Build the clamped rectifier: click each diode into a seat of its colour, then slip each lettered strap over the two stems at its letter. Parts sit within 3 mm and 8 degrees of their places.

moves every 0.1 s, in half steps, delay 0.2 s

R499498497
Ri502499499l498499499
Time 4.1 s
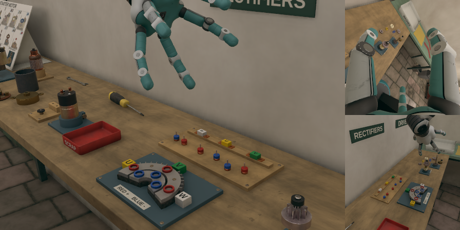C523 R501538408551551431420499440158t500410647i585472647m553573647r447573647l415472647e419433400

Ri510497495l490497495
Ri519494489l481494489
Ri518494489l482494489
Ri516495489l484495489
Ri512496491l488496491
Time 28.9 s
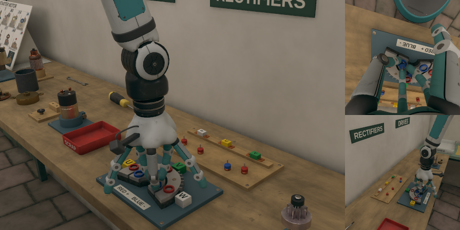C523 R481608422500600500499500600020t500481646i593470643m510514647r489514647l406469643e448450404

R499476497i508498494l492497493
R498474499i504499496l495498495
R498480499l497499497
Ri503499497
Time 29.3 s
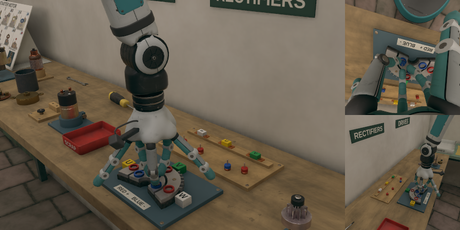C523 R481604422500600500499500600020t500482646i610464632m511514647r489515647l390464631e446448403

R499496497
hold
hold
Rt500508500m495494500r505493499
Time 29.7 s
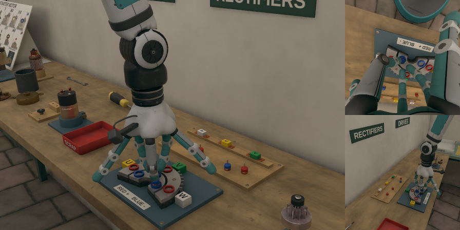C523 R480603422500600500499500600020t500482646i610464632m511514647r489515647l388463629e444447402

hold
hold
Rr502497500
hold
hold
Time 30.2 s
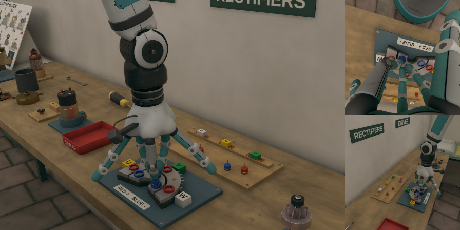C523 R480603422500600500499500600007t500489647i611464631m507510647r493509647l388463629e444447402

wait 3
R501510498
R501520498
R498524499
R498522499
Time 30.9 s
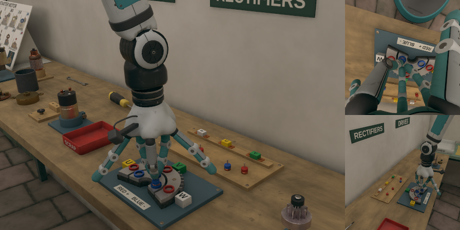C523 R481603422500600500499500600006t500490646i611464631m507509647r493508647l388463629e445447403

R497522496
R498530499t500499502m498499499r502500499
R498528499m497498498r503500498
R497526501t500497504m496496498r504499498
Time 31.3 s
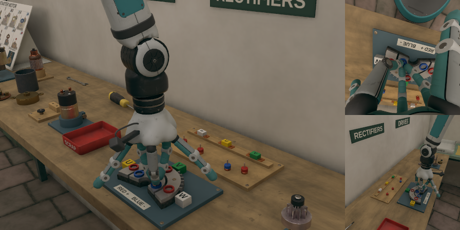C523 R481606422500600500499500600005t500490646i611464631m507509647r493508647l388463629e447450404

R497510501t500495505m495495497r505498498
R497494501t500493506m494493497r506496498
R497478501
R498466499t500498497m499501500r500500501
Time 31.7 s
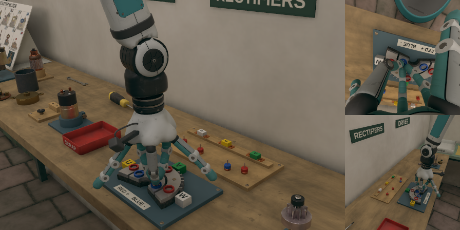C523 R481606422501600500499500600005t500492646i611464631m507510647r493510647l388463629e447449404

R499468497t500503495
R497480496t500503496r500502500
hold
hold
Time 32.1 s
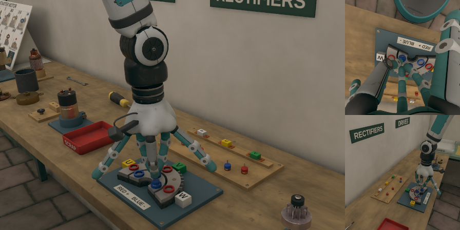C523 R481601422500600500499500600005t500488649i611464631m507507647r494507647l388463629e443446402

hold
hold
R509496500t500498500m500501499r500502499
R522494504500502500500t500495500m503504499r498504499
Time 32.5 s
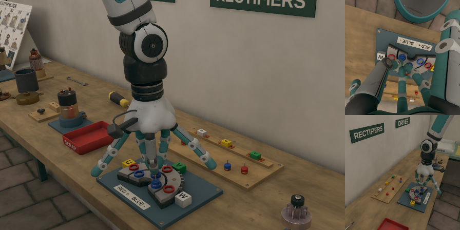C523 R480600422500600500499500600006t500489646i611464631m507509647r493508647l388463629e443445401

R547496514500504500500t500492501m505507500r496507500
R567498522500506500500t500492500
R587500527500510500500t500495500
R598500528500512500500r499503500
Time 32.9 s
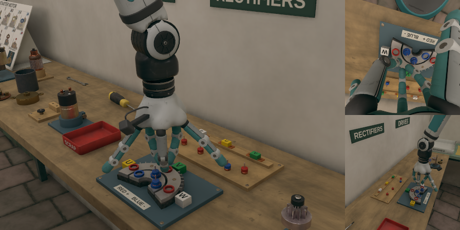C523 R488599425500600500501500600016t500484647i611464631m510513646r490513646l388463629e444446402

R603498531500512500500
R602500533501512498500
R599506531501510498500
R593512528501510498500
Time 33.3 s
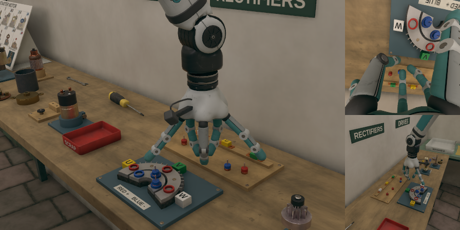C523 R509599432499600500509500600023t500480646i611464631m512515647r489516646l388463629e453455404

R572522522501508498500
R547528514
R521522506501502498500
R506512501
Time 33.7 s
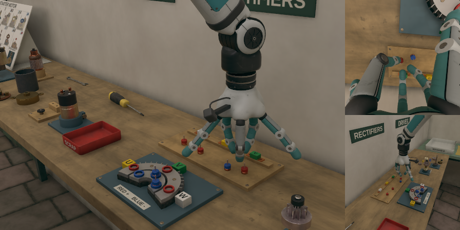C523 R527604437500600500516500599024t500480646i611464631m512515647r489516646l388463629e461467406

R500504500
hold
R498500499500500500500
hold
